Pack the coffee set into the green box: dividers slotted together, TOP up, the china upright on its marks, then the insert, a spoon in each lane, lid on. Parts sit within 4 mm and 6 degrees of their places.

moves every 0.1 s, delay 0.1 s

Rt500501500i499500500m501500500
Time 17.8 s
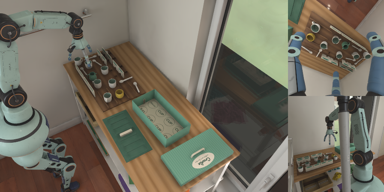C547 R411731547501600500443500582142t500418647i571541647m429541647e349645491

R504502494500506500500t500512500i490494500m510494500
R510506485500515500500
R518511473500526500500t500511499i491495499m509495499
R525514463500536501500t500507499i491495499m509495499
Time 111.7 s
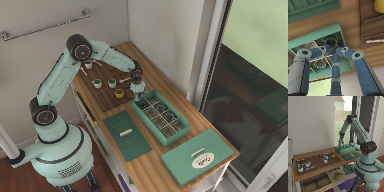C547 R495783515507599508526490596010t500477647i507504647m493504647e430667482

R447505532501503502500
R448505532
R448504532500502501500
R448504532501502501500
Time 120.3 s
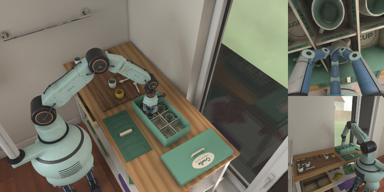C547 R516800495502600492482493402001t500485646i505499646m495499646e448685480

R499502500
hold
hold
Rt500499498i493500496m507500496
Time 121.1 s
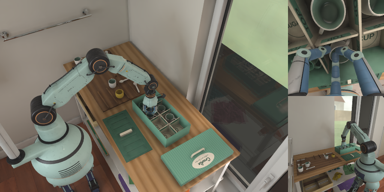C547 R515801495502600492482493402009t500478644i508504647m493503647e449685481

Rt500500502
Rt500502502
hold
hold
hold
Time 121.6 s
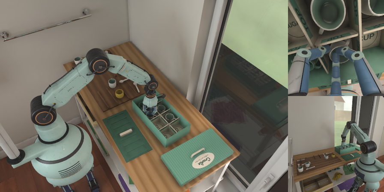C547 R515801495502600492482493402010t500477646i508504647m493504647e449685481

R500488501
R498474502501498500500
R490462510501492500500
R479459520500485501500
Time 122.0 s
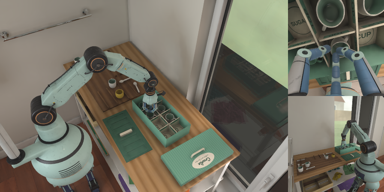C547 R515794496502600493485494401010t500477646i508504647m493504647e447682480

R467472533500476501500
R458490541501469501500
R454500544501466501500
R454504544500466500500
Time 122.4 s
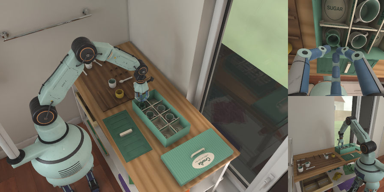C547 R499784511504600495524494403010t500477646i508504647m493504647e434672485

R454505545500465500500
R454504544500466500500
R453505545500466500500
R453505545500465500500
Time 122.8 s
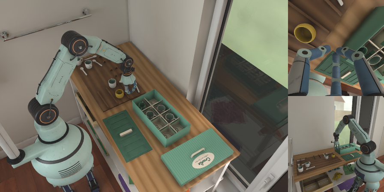C547 R479786531507600497570493429010t500477646i508504647m493504647e422668493

R455505543500466500500
R455504544500466500500
R455504544499466499500
R456505543499467499500
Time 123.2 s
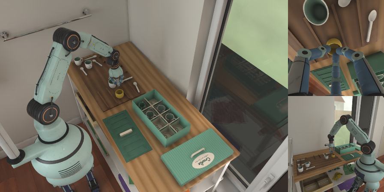C547 R459788551509600500596491474010t500477646i508504647m493504647e411668502

R461505537499472499500
R471504528500478499500
R484504515500488500500
R496505505
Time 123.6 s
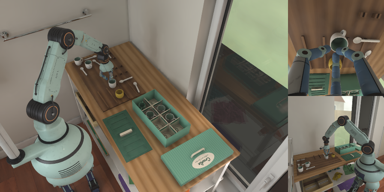C547 R444790566511599502598488513010t500477646i508504647m493504647e402671509

R500504501
R500502500501500500500
R500500499
hold
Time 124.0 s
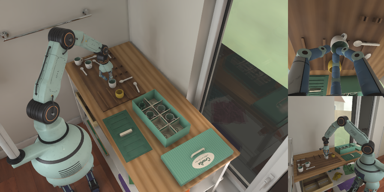C547 R443792566511599502598488514010t500477646i508504647m493504647e402672510

R500501500
R500507500500496500500
R500513499500493500500
R500515498500494500500
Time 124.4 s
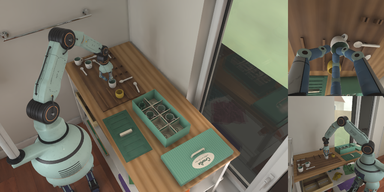C547 R443793566511599503598488517010t500477646i508504647m493504647e402672510

R500514499
R500512500
R500510500
R500507500
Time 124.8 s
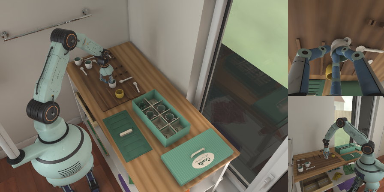C547 R443799566511599503597488521010t500477646i508504647m493504647e403675512

hold
Ri500499499m499499500
Ri500498499m498499500
Rt500504500i497497500m503498500
hold
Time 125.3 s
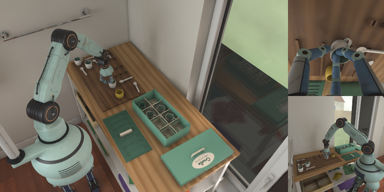C547 R443800566511599503597488521009t500477646i507504646m494504646e403676513

Rt500504500i497498500
Rt500504500
Rt500502499i494497497m505497497
Rt500509496i485492490m514492490
Rt500516492i477487483m522487483
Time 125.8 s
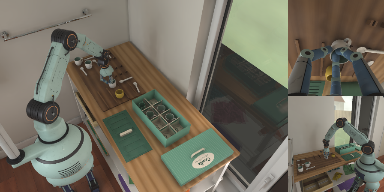C547 R443800566511599503597488521005t500482647i506503648m494503647e403676513

Rt500518491i475486480m525487481
R500499499i475488481
R500492500
R500484500
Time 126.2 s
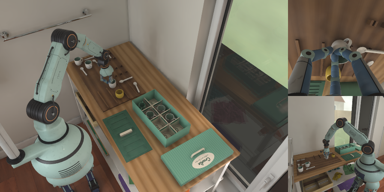C547 R443800566511599503597488521001t500485645i505499646m495499646e403676513

R500478500
R500477500
R500485500
hold
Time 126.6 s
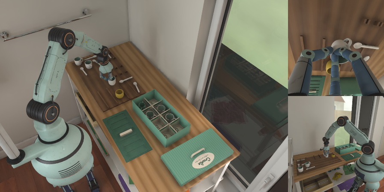C547 R443792566511599503597488521001t500485645i505499646m495499646e402671509

R500499500
hold
R500497500
R501486499
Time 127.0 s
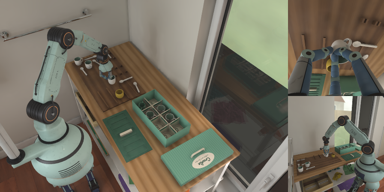C547 R443790566511599503597488521001t500485645i505499646m495499646e401671509

R504473497500502500500
R511465490500507500500
R518465481500512500500
R525474473500517500500
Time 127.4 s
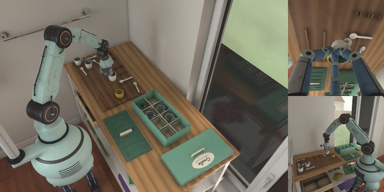C547 R447778563511599503598488514001t500485645i505499646m495499646e400666504

R531486468499521500500
R535495466499523500500
R535500465499523500500
R535502464500523500500
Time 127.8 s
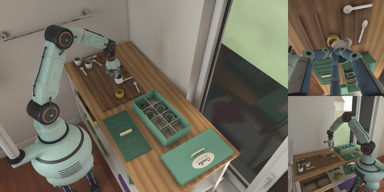C547 R460773548511599499598489483001t500485645i505499646m495499646e404661496

R535502464500523499500
R534502465499523499500
R534502466499523500500
R535502465500523500500
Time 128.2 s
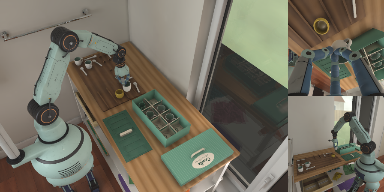C547 R475774532510599495586489450001t500485645i505499646m495499646e412662492

R535503465500523499500
R535502464499523499500
R534502466499522500500
R534502466500523500500
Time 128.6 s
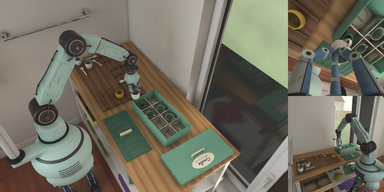C547 R491775516507599492563489423001t500485645i505499646m495499646e422664487

R535502465500523499500
R535502465499522499500
R535502464499523499500
R535502464500523499500
